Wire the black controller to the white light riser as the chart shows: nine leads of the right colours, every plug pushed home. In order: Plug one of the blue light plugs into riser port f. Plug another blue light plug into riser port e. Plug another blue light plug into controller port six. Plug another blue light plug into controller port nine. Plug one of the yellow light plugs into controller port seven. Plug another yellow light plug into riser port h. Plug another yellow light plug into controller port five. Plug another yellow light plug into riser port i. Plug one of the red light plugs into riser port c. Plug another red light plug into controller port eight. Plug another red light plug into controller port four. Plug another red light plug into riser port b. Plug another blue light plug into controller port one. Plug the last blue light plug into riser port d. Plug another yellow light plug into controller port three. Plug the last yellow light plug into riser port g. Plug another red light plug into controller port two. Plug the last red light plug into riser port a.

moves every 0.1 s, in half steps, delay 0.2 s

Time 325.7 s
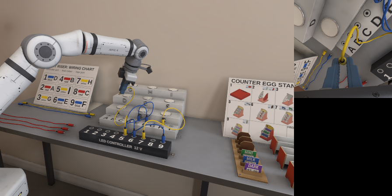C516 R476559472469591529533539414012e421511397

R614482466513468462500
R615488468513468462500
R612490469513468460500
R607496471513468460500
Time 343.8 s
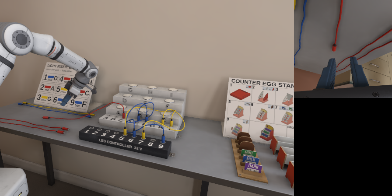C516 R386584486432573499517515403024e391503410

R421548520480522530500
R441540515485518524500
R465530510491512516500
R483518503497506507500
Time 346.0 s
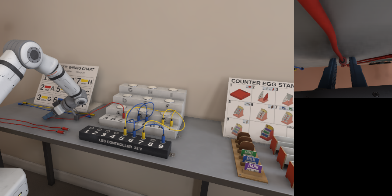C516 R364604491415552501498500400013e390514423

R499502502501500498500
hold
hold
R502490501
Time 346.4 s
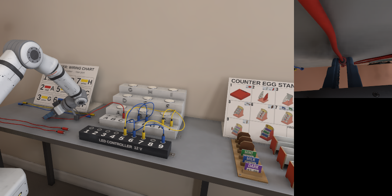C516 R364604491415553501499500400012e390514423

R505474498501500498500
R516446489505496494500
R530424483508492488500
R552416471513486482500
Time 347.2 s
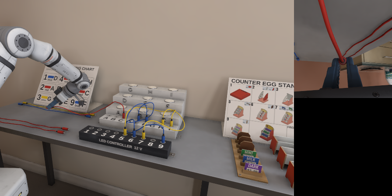C516 R377584484424565499510511401012e389500407

R601454446518480475500
R601458445518482475500
R602460443516482474500
R603464445516482474500
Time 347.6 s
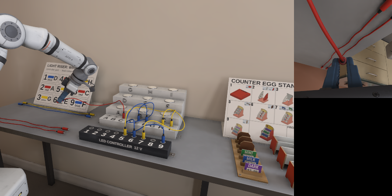C516 R397573472438578500526520405012e391494396

R606468444516482474500
R606470444515482476500
R606472444515482476500
R609474443516482474500
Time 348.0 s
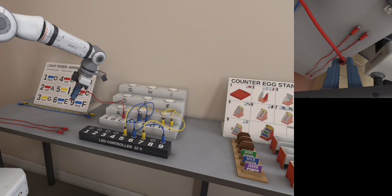C516 R419565460453588503542525413012e392490386

R610476444518484475500
R610478444518484475500
R610480444516482474500
R609482443516482474500
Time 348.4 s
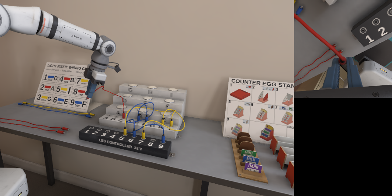C516 R442559448468594509556527422012e395488379

R610484444517482472500
R610486444519482473500
R610488444519480473500
R612494445519480471500
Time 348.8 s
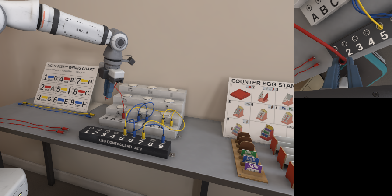C516 R466556436485597518571524434012e398488373

R611498447521480468500
R609504448522478466500
R603514452524476465500
R585534461524476467500
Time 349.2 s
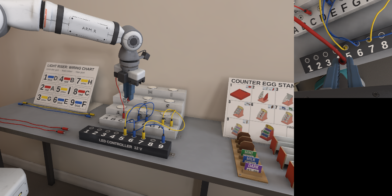C516 R489554424501595532584516449012e404489368

R564554474521478468500
R539578487514486478500
R518598495508494488500
R506602501504498495500
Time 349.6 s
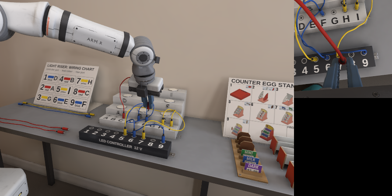C516 R506565416516586548594501466012e409491364

R503592503
R506566511
R506542520
R505520522
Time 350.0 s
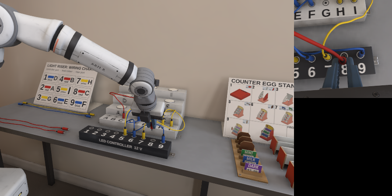C516 R507583417517585550594500467012e415495366

R506506516
R503500508
hold
R499500502
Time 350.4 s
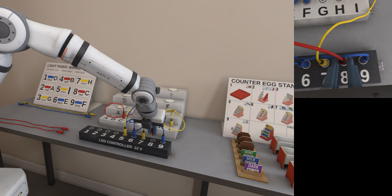C516 R508587421518585550594500467012e418496368

hold
hold
hold
R500500500
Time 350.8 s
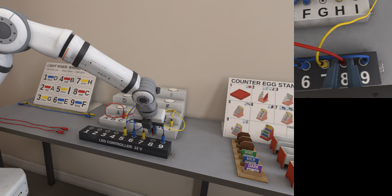C516 R508587421518585550594500467012e418496368

R500510500
R500520500
R500522500
R501516498
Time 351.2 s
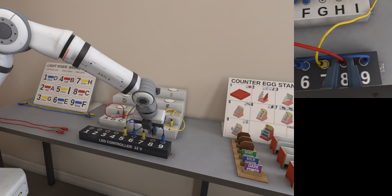C516 R508589421517585550594500467012e419497368

R501514498
R500518500
R500522500
R500528500
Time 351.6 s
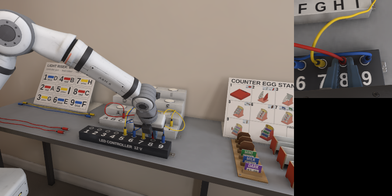C516 R508593421518585550594500467012e420498368

R500526500
R500520500497500501500
R500506500
R500500500
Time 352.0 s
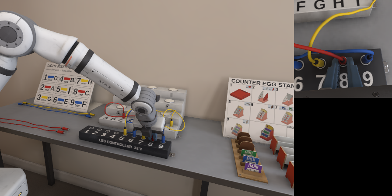C516 R508594421518584551594500467012e421498368

R500498500
hold
hold
R500498500500500500513
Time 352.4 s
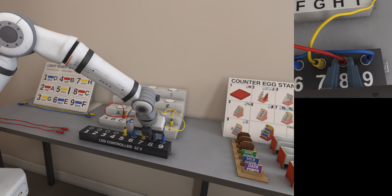C516 R508594421518585550594500467012e420498368

hold
hold
hold
hold
hold
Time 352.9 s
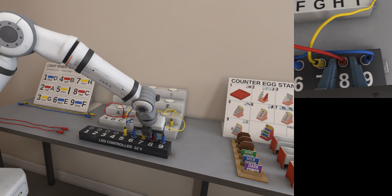C516 R508594421518585550594500467025e420498369

R497496497
R496490489
R495476482
R493456477
R492432479
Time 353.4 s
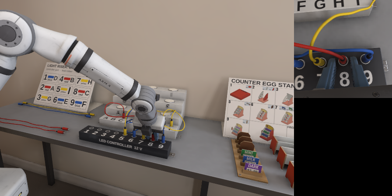C516 R508593419518585550594500467025e419497367

R493410486
R494402495496496498500
R494404499491492496500
R485418504483486490500
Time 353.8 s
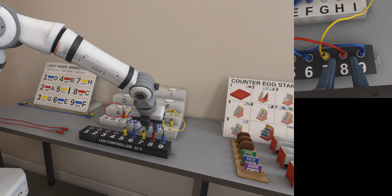C516 R507577416518585550594499467025e411492364

R469438510473480486500
R451458516468474483500
R438474521464470482500
R425486526461468480500
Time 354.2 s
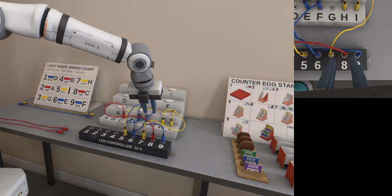C516 R502561417520590539597487480025e402488365

R414492531461468480500
R408498535462470481500
R405502536462470481500
R402506537462470481500
